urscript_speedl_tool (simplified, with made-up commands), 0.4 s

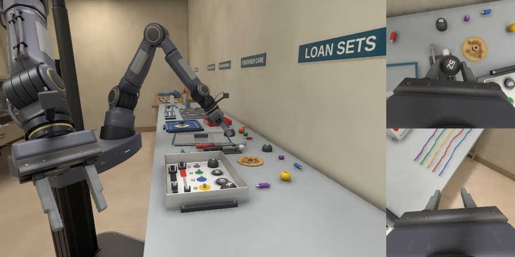R -173 194 294, 44 79 -44, -71 0 -70, 51. L 159 263 1002, 58 81 -9, -16 1 -99, 51. Base. Camera 366, -1 24 97, 100 3 0

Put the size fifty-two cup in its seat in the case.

right: speedl(in_tool([0.000, 0.001, 0.001, 0.00, 0.00, 0.00]), a=5)
right: rq_move(137)
left: speedl(in_tool([-0.010, 0.245, -0.006, -0.20, 0.00, 0.26]), a=5)
left: rq_move(160)
set_base([0.000, 0.000, 0.000])
